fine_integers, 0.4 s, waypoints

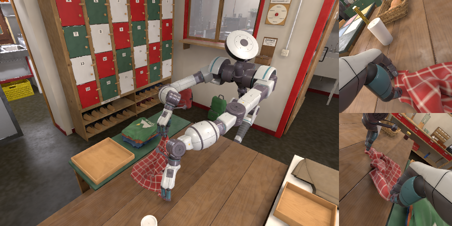R 820 -145 133, 0 -1 -100, 100 8 0, 0, tips 22 47 154, 31 64 155, 6 62 154. L 1071 118 24, -12 -7 -99, -85 -51 14, 35, tips 21 -30 153, 30 -86 154, 6 -86 154. Base. Camera 1568 564 902, -64 -57 -51, -67 74 2
82035,-14505,13309,21308,23040,-152,0,2179,4669,15425,3071,6365,15529,566,6215,15422,107081,11769,2388,26268,-14873,-1023,3540,2130,-3020,15316,2975,-8626,15400,599,-8573,15423,0,0,0

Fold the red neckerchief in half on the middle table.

81054,-14401,13519,21318,23062,-179,0,2318,6456,14854,2923,5039,15019,573,5892,15230,107048,11799,2030,26241,-14855,-1091,3751,2145,-3006,15317,2968,-9014,15607,595,-8633,15430,0,2,3
